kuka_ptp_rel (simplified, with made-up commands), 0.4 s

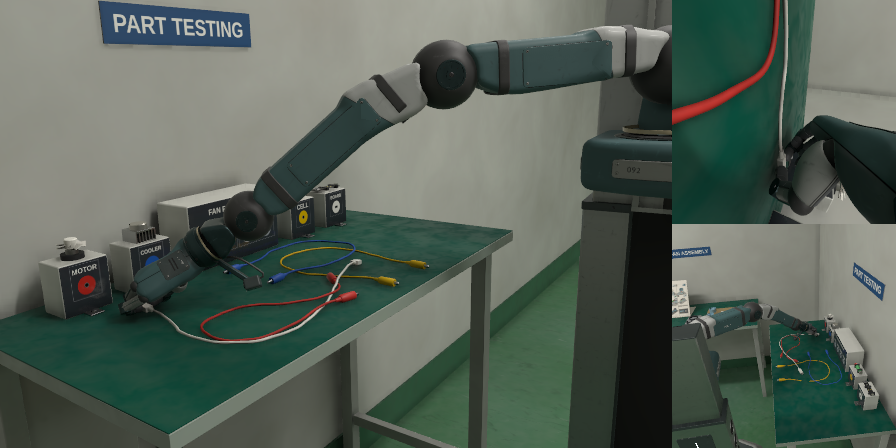R joints 53 84 45 -8 -64, 530 -674 802, -11 -76 -65, 99 -13 -2, 2, tips 17 34 107, 18 58 108, 6 43 65. Torso joints 668. Base. Camera 1104 96 1148, -81 -54 -24, -55 83 -3

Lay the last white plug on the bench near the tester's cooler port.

PTP_REL {A1 0.04, A2 -1.06, A3 1.09, A4 -0.06, A5 -0.02}
GRIP(0.0)
SET_index({index_x 1.0, index_y -1.3, index_z -1.0})
SET_middle({middle_x 0.0, middle_y 1.0, middle_z -1.0})
